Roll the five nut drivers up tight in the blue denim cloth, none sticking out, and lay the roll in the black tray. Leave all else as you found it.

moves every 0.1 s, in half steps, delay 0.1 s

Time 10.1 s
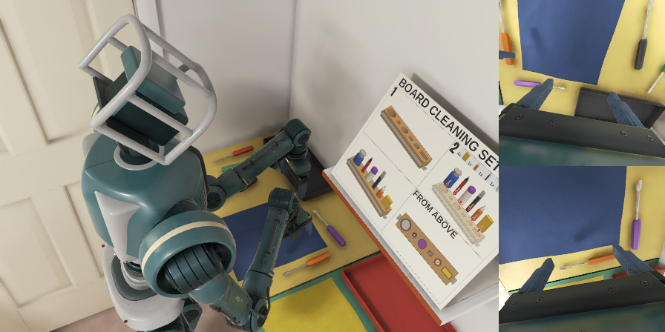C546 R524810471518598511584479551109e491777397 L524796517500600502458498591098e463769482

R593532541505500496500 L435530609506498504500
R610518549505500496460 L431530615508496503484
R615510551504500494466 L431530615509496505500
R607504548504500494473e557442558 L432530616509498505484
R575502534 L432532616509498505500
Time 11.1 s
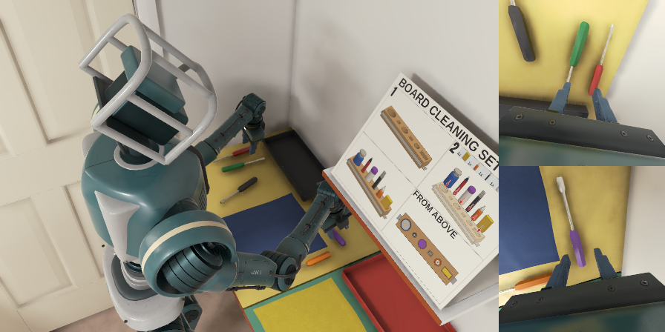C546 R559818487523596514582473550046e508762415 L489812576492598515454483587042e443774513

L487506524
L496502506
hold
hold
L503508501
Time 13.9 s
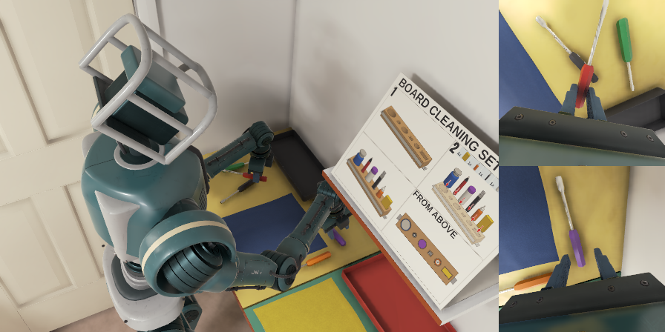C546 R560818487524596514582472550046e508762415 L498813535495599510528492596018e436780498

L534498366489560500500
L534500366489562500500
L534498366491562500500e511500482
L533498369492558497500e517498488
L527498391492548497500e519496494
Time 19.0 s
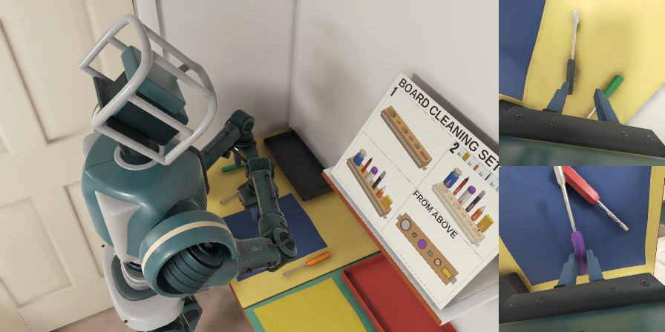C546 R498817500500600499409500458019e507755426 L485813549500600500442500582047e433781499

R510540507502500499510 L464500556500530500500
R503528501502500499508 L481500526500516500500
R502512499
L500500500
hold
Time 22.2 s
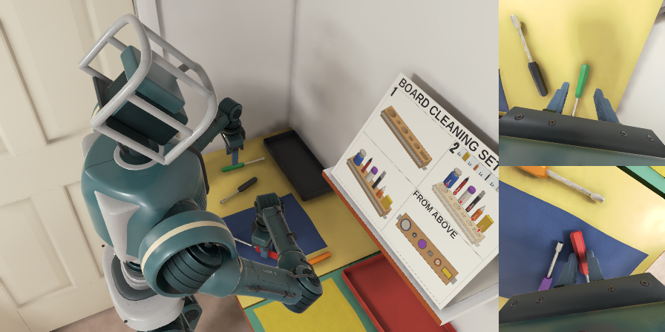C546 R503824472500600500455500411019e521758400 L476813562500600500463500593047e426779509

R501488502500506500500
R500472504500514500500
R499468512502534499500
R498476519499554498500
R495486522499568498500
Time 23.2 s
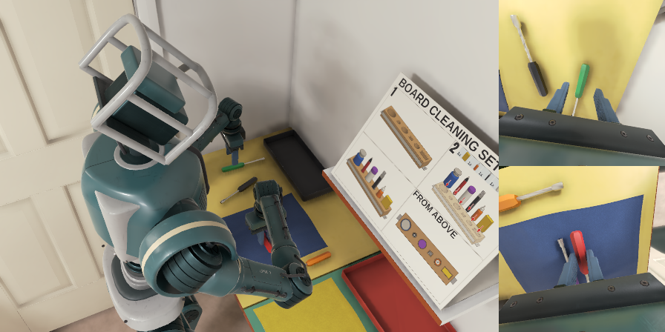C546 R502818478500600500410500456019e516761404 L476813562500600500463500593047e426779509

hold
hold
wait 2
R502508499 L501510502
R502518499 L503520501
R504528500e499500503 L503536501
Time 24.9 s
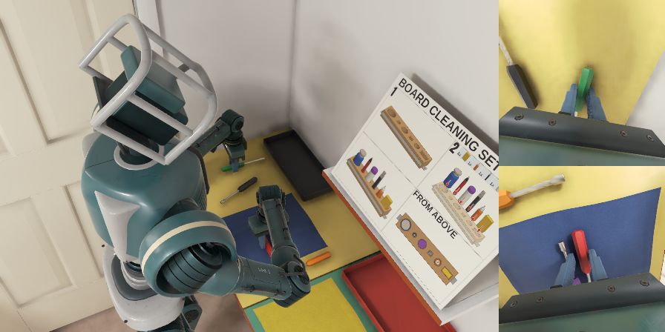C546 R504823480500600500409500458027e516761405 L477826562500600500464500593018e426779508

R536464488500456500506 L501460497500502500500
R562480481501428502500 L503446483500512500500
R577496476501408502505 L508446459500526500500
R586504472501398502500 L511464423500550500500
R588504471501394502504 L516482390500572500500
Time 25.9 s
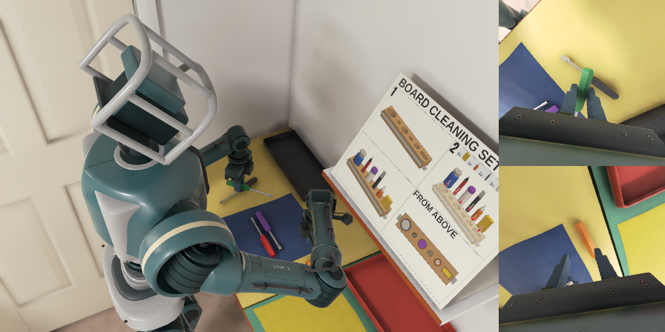C546 R539817469500600500531500405046e533743396 L484814524500600501546499589018e416782501

R510500498 L522500374498582501500
L516500405497562499500
L509500439499540498500
L506500471499520498500
R500500500 L503500492
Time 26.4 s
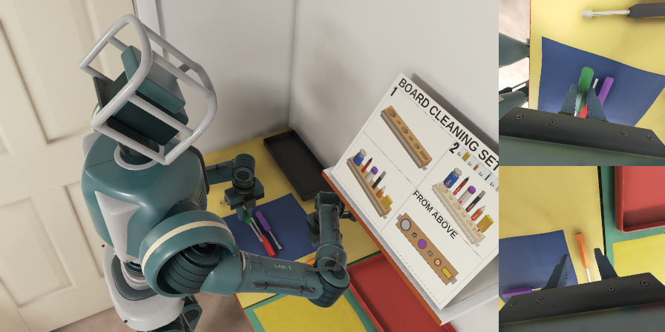C546 R543817467500600500547500412046e534742395 L488813496500600500590500544018e417782501

hold
hold
R499508498 L500508500
R499518498 L502518499
R497532497 L501536497
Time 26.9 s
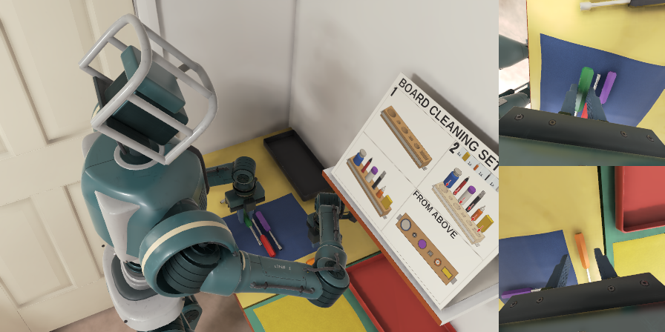C546 R543818467500600500547500412046e533742395 L489815495500600500591500542018e417782501

R497540497500502500460 L504546498e491502491
R497532497500502500460 L506546499
R499516498500500500460 L510536502500500500510
R500506500500500500466 L508522503500500500508
L508510503
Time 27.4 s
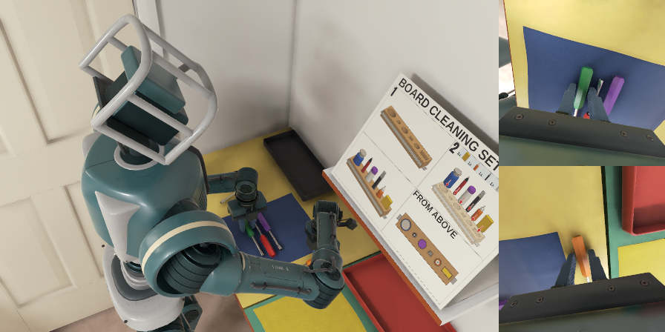C546 R542826467500600500547500412021e531746396 L490825495500600500591500542028e416782499

R500500500
R500498500
R500488500 L500496500
R496474502500506500500 L500488500
R487464510500526500500e508486499 L501468502500498500500
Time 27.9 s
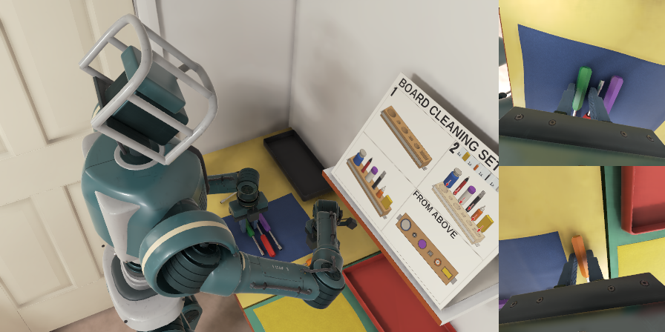C546 R542824467500600500546500411019e531745396 L491825495500600500591500542026e417782499

R476462520500548500500e505490506 L501450508500492500503
R463472530499574498500 L500452524500474500500
R451486538499594498500 L497464543500450500504
R447492542499604498500 L498480564501422502500
R447494544499606498500 L498492578501404502504e516502467
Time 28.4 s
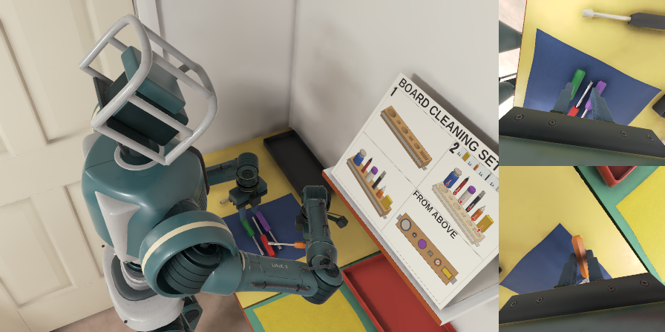C546 R533817474500600500485500401019e531746399 L491815502501600500576500565034e419782499

R448494541499606498500 L497498585501396502500
R450494540500604500500 L498500587500394500504
R458496532500586500500 L498498589500392500500
R469498523499562498500 L498498589501394502504
R483498512499534498500 L499498584501398502500
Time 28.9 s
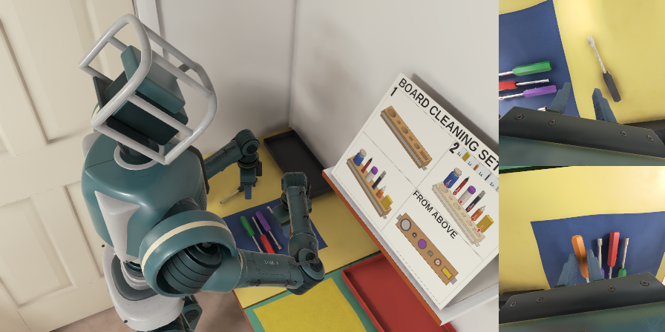C546 R520815484500600500414499449019e523752408 L490814525500600499487501599045e426782492

L499498575503406501500
L500498553503432501500e530494508
L501498530501462502500
L500500515500484500500
hold
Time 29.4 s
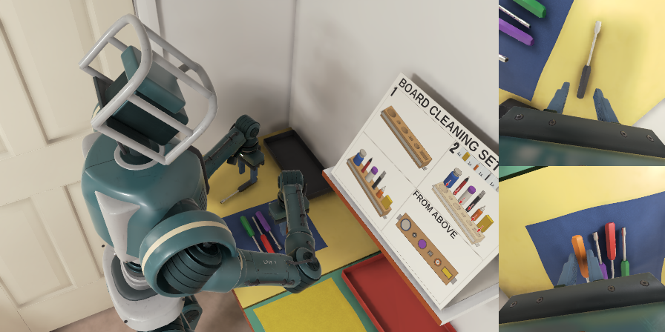C546 R519815485500600499409500458019e521754410 L490813540500600499431500572046e436781492

L500500500502500499500
hold
R500502500
R500508500 L501508502
R500518500 L502520505500502500500
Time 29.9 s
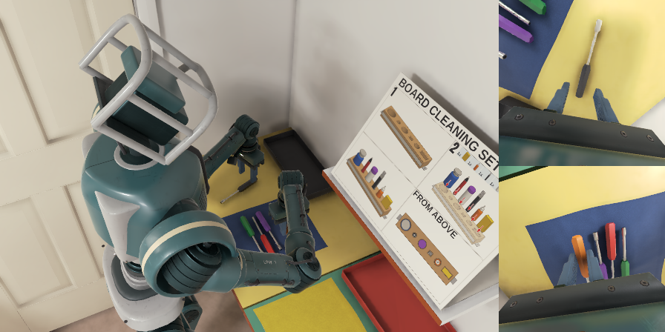C546 R519815485500600499409500458019e521754410 L490813540500600500430500572046e436781492

R500534500 L503536507
R497544499 L503548507500502500460
R492538497 L502550505500502500460
R489524496502500499510 L502542504500500500460
R492512497502500499508 L500524500500500500466
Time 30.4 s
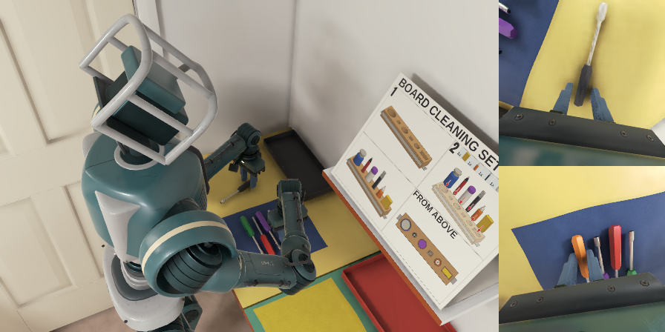C546 R518824485500600500409500458019e518756410 L491824542500600500432500573030e435781493

R495504498500500500500 L500508500
R497502499
R500500500
R500490500
R499476498 L500498500
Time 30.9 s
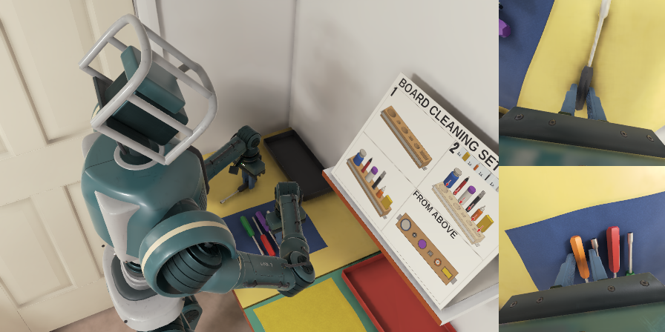C546 R517825484500600500409500458027e518757410 L491826542500600500432500573018e435781493

R498458490 L500480500
R493450475500500500505 L500458496500502500500
R483460439 L502444479500516500500
R473476407500500500506 L502446455500534500500
R466490381e516506390 L501464420500560500500
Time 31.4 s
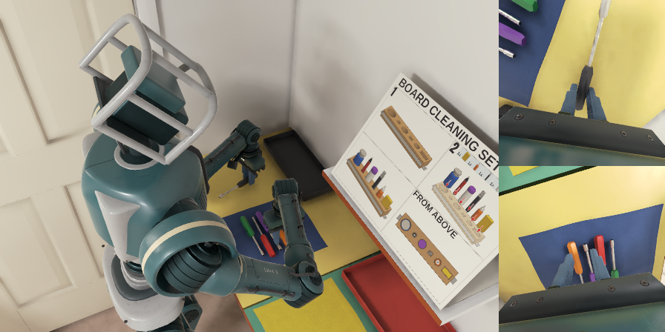C546 R514815475500600500409501458036e522756402 L491817539500600500438500579018e435781493

R464496372498500501504 L502484387500584500500
R465498380 L502494369500598500500
R469500398 L502498365497604499500
R480500432 L503498362497606499500
R491502465 L503498362498604501500
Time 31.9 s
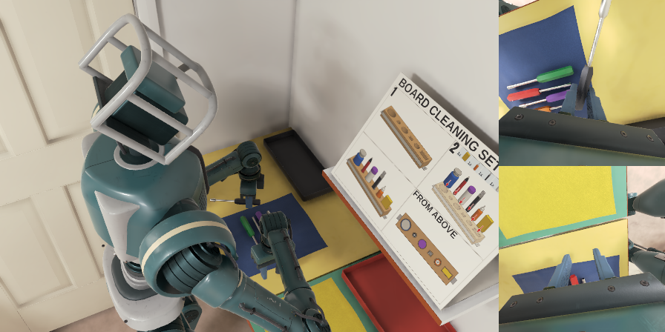C546 R506813445500600500409500458041e523757373 L492814507500600501517499599018e424782488

L505498361498604501500
L505498366497602499500
R500500500 L502498389497584499500e520500524
L501500420499562498500e523500522
L502502460500532500500e516498510
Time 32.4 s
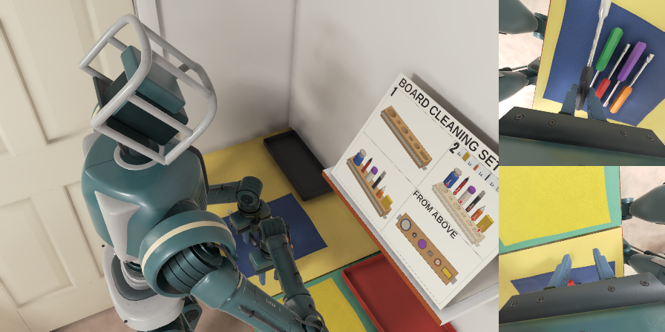C546 R505813442500600500409500458041e523756369 L492813474500600501587500550018e423783491

L502500486498510501500e507498501
hold
hold
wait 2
L501508502
L501518502
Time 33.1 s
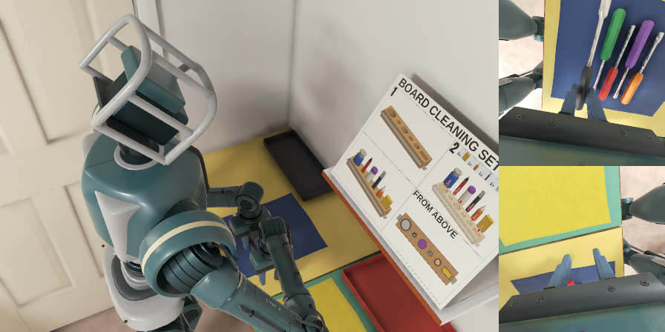C546 R505813442500600500409500458041e523756369 L493813470500600500591500542018e425782492

L503536501
L503548501
L505546502
L508536503500500500510
L511522504500500500508
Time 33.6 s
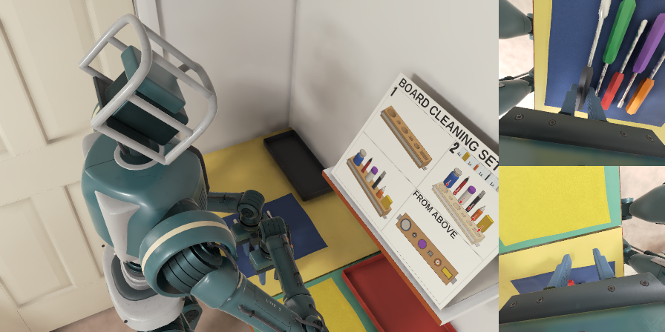C546 R505813442500600500409500458041e523756369 L494823471500600500591500542018e424782493

L509510505
hold
L503500501
L502496499
L500488500
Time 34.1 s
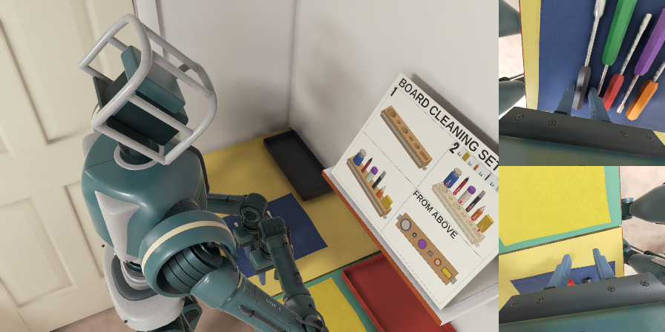C546 R505813442500600500409500458041e523756369 L495826471500600500591500542027e425782493

L498468501
L494452507500500500504
L475454522
L452470539500500500506
L426488560e424496537
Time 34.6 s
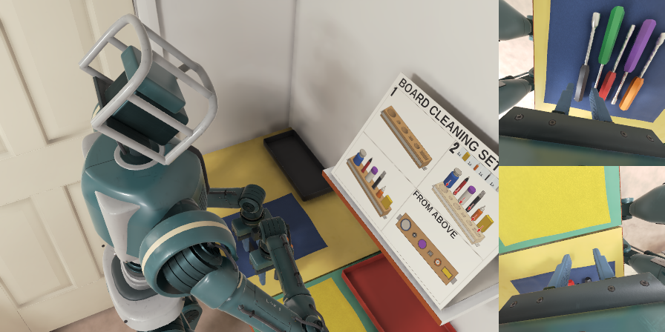C546 R505813442500600500409500458041e523756369 L493817473500600500591500542030e424782495

L412502573500500500504
L417506568
L437506555
R500500500 L464504532
L485502511
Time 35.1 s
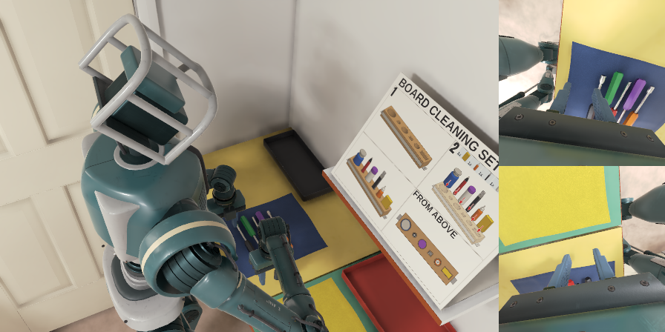C546 R505813442500600500409500458041e523756369 L473816490501600500591500542040e402779506

hold
hold
hold
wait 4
R498500501
R488502512
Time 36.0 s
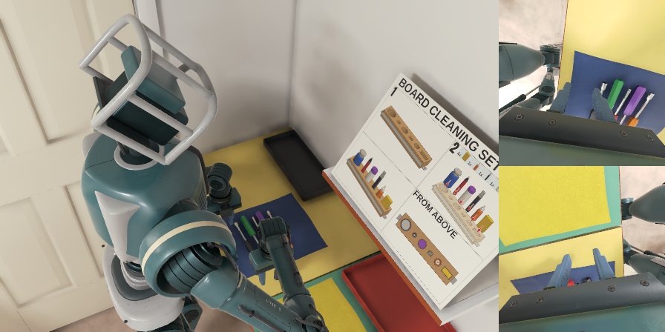C546 R505813442500600500409500458041e523756369 L471816491500600500591500542040e400778507

R471504528
R447510553
R427512571
R419512578
R425512571499500498500
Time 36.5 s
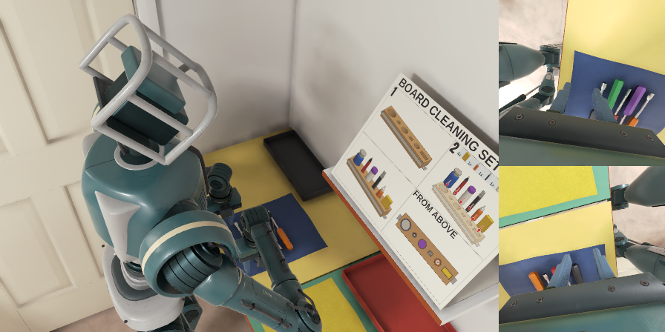C546 R492815455500600500409500458041e519762381 L471816491500600500591500542040e400778507

R449508547
R475502522
R493500508 L500500500
hold
hold
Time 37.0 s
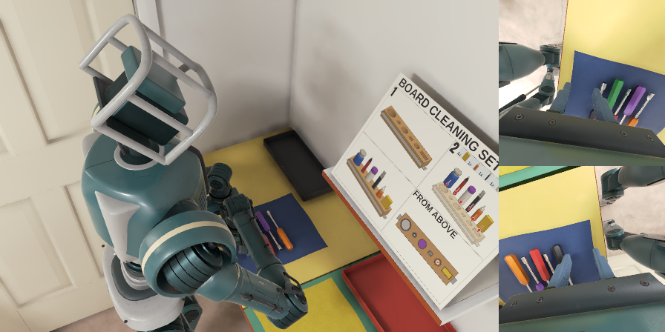C546 R483816464500600500409500458041e513766395 L471816491500600500591500542040e400778507

hold
R500508500 L500508500
R499520498 L498520501
R497532497 L497532499
R499540498 L499540498
R500538500 L500536500
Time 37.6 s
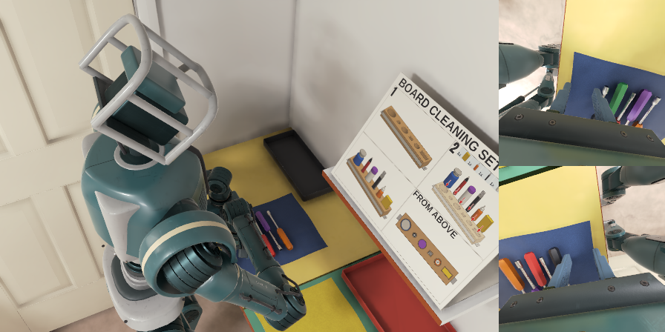C546 R482821463500600500409500458041e512767394 L471822491500600500591500542040e399778507

R500528500500500500493 L501528502500500500493
R503514501 L503514501
R505508502500500500490 L505504502500500500486
R509508500500500500490 L508504503
R509508500500500500490 L509504505500500500490
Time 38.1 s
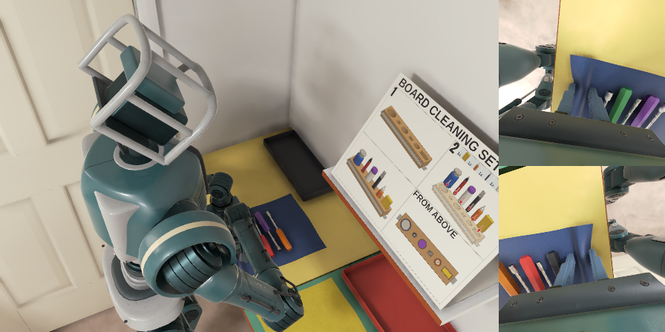C546 R483825464500600500409500458025e511768394 L472826491500600500591500542025e398777507

R512508501 L509504505500500500490
R512508501498500501491 L509504505500500500492
R512508501 L509504505
R510508502499502498495 L509504505500500500495
R512508501499502498500 L509504505
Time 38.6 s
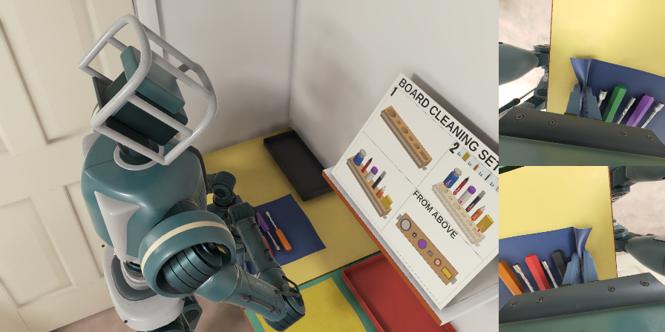C546 R485825465499600500409500458005e512767394 L474826492500600500591500541004e401778508

R512508501 L509504505
hold
hold
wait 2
R506508499 L503504501
hold
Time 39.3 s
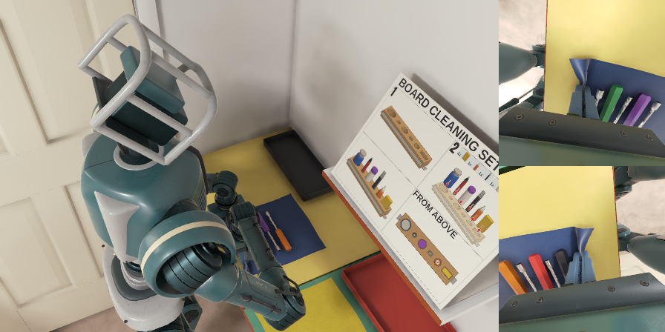C546 R486825465500600500409500458003e512767394 L475826493500600500591500541002e402778508

hold
hold
L501504502
hold
hold
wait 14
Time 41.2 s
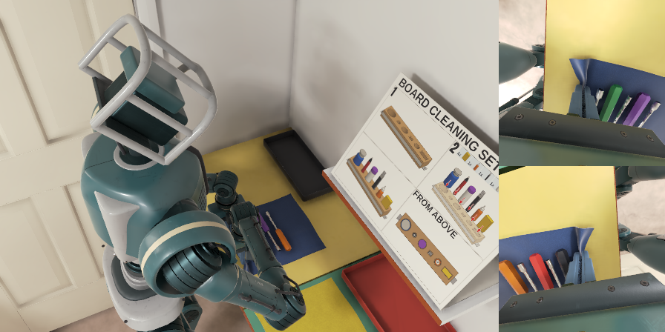C546 R486825466500600500409500458003e512767394 L475826493500600500591500541002e402778508

hold
hold
hold
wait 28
R506500499498500501500 L503496503499500503500
R510490502497500503500 L509486505498500505500
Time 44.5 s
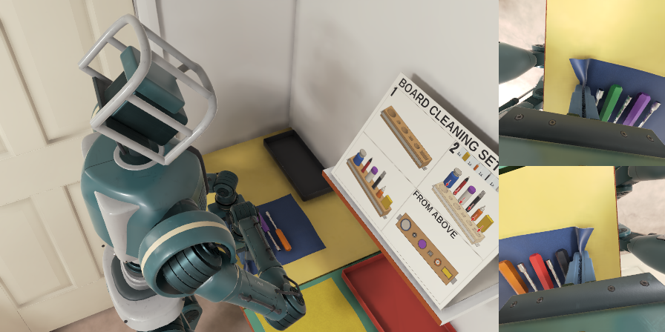C546 R486825466500600500409500458003e512767394 L475826493500600500591500541002e402778508

R519476507497500508500 L517474508497500508500e531506495
R525464511494500511500 L523464512496500511500
R531464515494500511500 L530464513494500511500
R534468517494500511500 L536470517494500511500
R539476518494500511500 L539478518494500511500
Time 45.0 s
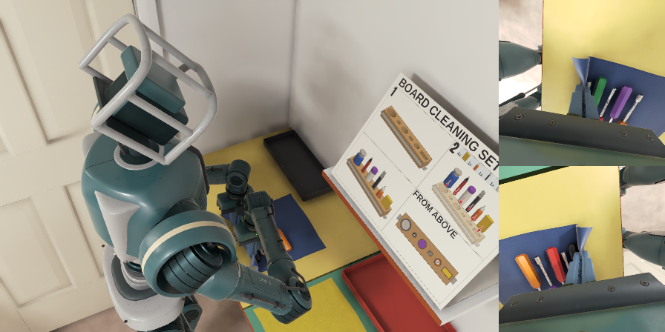C546 R493818468491600496410491458003e515764397 L481818496491600496591510541002e412780508

R541484519496502511500 L541484519496500511500
R540492519498502510500 L541492519497500508500e555492519
R539496518499500507500 L539498518498500505500e549488526
R538502516498500505500 L536504517498500505500e542486529
R538504516 L536506517e540482530
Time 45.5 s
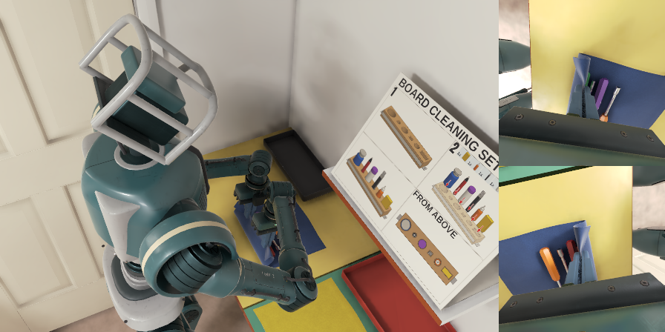C546 R503815473483598492411481459003e519760401 L492816501483598492589518541002e427778512

R533508516499500503500 L535508515499500503500e536482530
R531508515 L533508514e532480527
R530510513 L528510514498500501500e528480527
R527510512500500500515 L525510513498500501515e524482524
R519508509 L519510509e517490514
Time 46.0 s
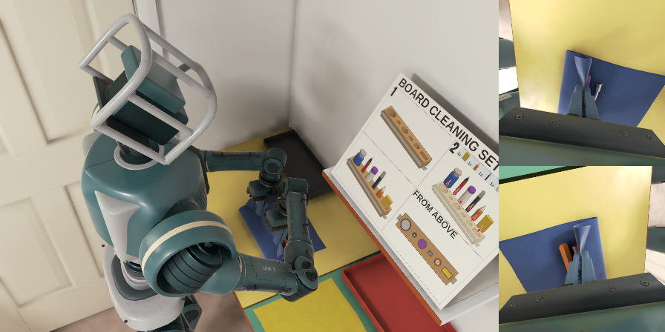C546 R512818477481598491411479459003e519757406 L501818505481598491589521541003e437773520

R511504506 L513506505
R506504504 L508502503
R506502504 L508500503
R517500508 L517500508501500497500
R530498513501500497507 L530500513503500497507
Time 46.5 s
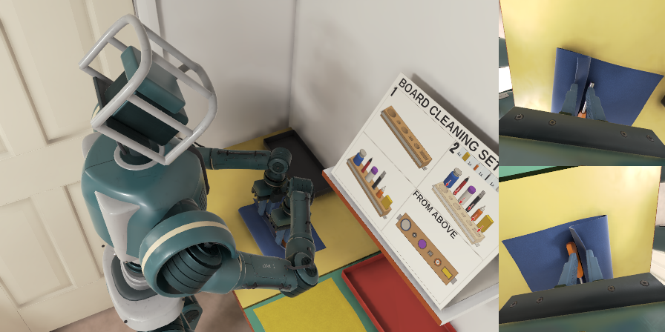C546 R515819479481598491411479459018e519756408 L504819506481598491589521541017e440772521

R543496518503500492500 L542496516503500492500
R554492522506500489517 L555492519505500487517
R569490526508500483500 L571490521508500483500
R580492527511500480508 L582492522509500481508
R579494524509500481500 L581494518507500481500
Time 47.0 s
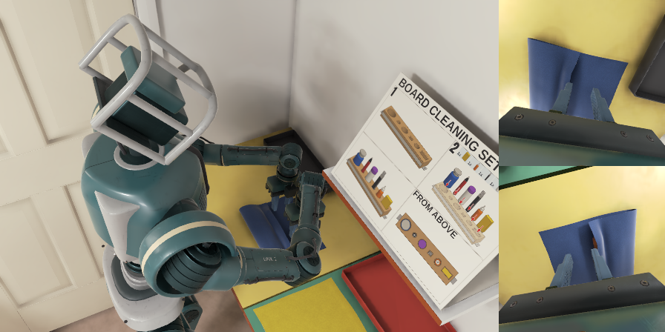C546 R530817484491600496410490458040e521752413 L519817511491600496590510541040e448768522

R566496519507500486500 L566496514507500486500
R536496512503500492500 L538498507505500491500
R512498503
hold
L500500500
